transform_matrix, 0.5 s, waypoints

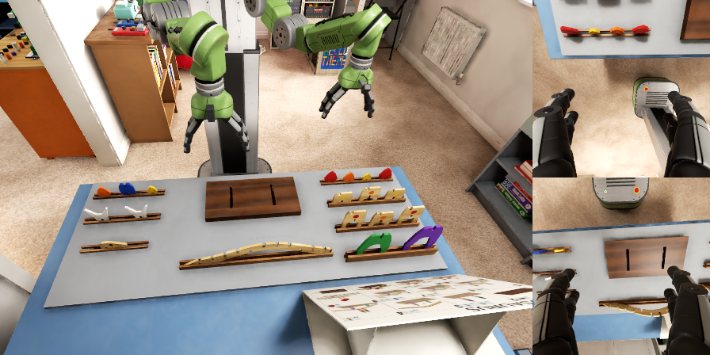R 551 -10 232, 0 0 -100, 0 100 0, 126, tips 18 -74 147, 18 74 147, -18 74 147, -18 -74 147. L 371 385 199, 0 0 -100, 0 -100 0, 126, tips 18 74 147, 18 -74 147, -18 -74 147, -18 74 147. Base. Camera 1100 57 698, -67 8 -74, 8 100 4
right matrix: -1.000 0.000 0.001 0.551 0.000 1.000 0.002 -0.010 -0.001 0.002 -1.000 0.232; gripper: 0.126; thumb: 0.018 -0.074 0.147; index: 0.018 0.074 0.147; middle: -0.018 0.074 0.147; ring: -0.018 -0.074 0.147
left matrix: 1.000 -0.001 0.001 0.371 -0.001 -1.000 0.003 0.385 0.001 -0.003 -1.000 0.199; gripper: 0.126; thumb: 0.018 0.074 0.147; index: 0.018 -0.074 0.147; middle: -0.018 -0.074 0.147; ring: -0.018 0.074 0.147
base: 0.000 0.000 0.000

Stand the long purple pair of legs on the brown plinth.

right matrix: -1.000 0.000 -0.003 0.553 0.000 1.000 -0.002 -0.007 0.003 -0.002 -1.000 0.231
left matrix: 1.000 0.000 -0.003 0.372 0.000 -1.000 -0.001 0.387 -0.003 0.001 -1.000 0.198
base: 0.083 0.100 0.029
